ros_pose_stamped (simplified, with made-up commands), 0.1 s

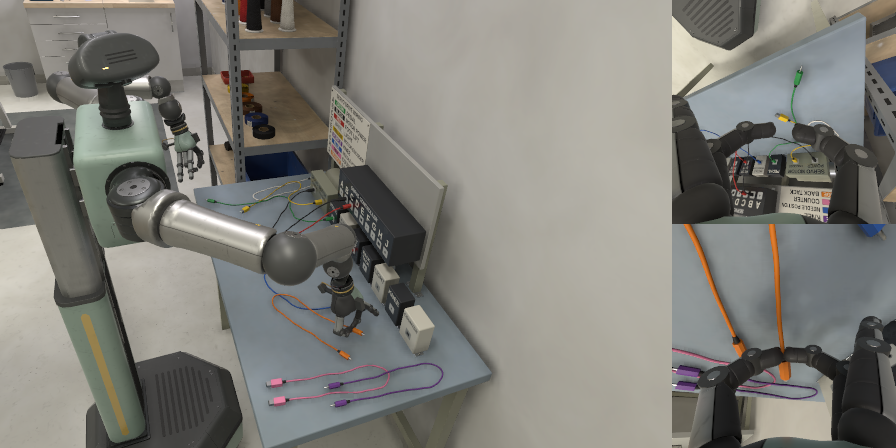R 542 -356 40, 20 -16 -97, 86 50 9, 0, tips 0 -10 128, 23 87 141, 0 7 130, -23 87 141. L 270 443 150, 28 -27 -92, 52 85 -9, 16, tips 0 18 129, 23 -101 131, 0 -16 130, -23 -103 129. Base. Camera 99 -1102 1020, 36 73 -59, 92 -39 8
right_pose: {position: {x: 0.5424, y: -0.3564, z: 0.0403}, orientation: {x: 0.499, y: 0.857, z: -0.019, w: 0.128}}
right_gripper: {position: 0.0000}
right_thumb: {thumb_x: 0.0000, thumb_y: -0.0101, thumb_z: 0.1283}
right_index: {index_x: 0.0230, index_y: 0.0872, index_z: 0.1412}
right_middle: {middle_x: 0.0000, middle_y: 0.0070, middle_z: 0.1302}
right_ring: {ring_x: -0.0230, ring_y: 0.0868, ring_z: 0.1412}
left_pose: {position: {x: 0.2700, y: 0.4433, z: 0.1495}, orientation: {x: 0.260, y: 0.945, z: -0.094, w: 0.173}}
left_gripper: {position: 0.0159}
left_thumb: {thumb_x: 0.0000, thumb_y: 0.0176, thumb_z: 0.1288}
left_index: {index_x: 0.0230, index_y: -0.1009, index_z: 0.1307}
left_middle: {middle_x: 0.0000, middle_y: -0.0160, middle_z: 0.1304}
left_ring: {ring_x: -0.0230, ring_y: -0.1027, ring_z: 0.1289}
base: {forward: 0.0000, left: 0.0000, turn_left: 0.000}

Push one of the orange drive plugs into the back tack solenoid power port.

right_pose: {position: {x: 0.5456, y: -0.3333, z: 0.0678}, orientation: {x: 0.454, y: 0.881, z: 0.000, w: 0.133}}
right_thumb: {thumb_x: 0.0000, thumb_y: -0.0037, thumb_z: 0.1247}
right_index: {index_x: 0.0230, index_y: 0.0881, index_z: 0.1406}
right_middle: {middle_x: 0.0000, middle_y: -0.0040, middle_z: 0.1235}
right_ring: {ring_x: -0.0230, ring_y: 0.0836, ring_z: 0.1426}
left_pose: {position: {x: 0.2694, y: 0.4434, z: 0.1496}, orientation: {x: 0.260, y: 0.945, z: -0.093, w: 0.174}}
left_gripper: {position: 0.0157}
left_thumb: {thumb_x: 0.0000, thumb_y: 0.0175, thumb_z: 0.1289}
left_index: {index_x: 0.0230, index_y: -0.1032, index_z: 0.1285}
left_middle: {middle_x: 0.0000, middle_y: -0.0168, middle_z: 0.1301}
left_ring: {ring_x: -0.0230, ring_y: -0.1035, ring_z: 0.1288}
base: {forward: -0.0002, left: 0.0000, turn_left: 0.000}
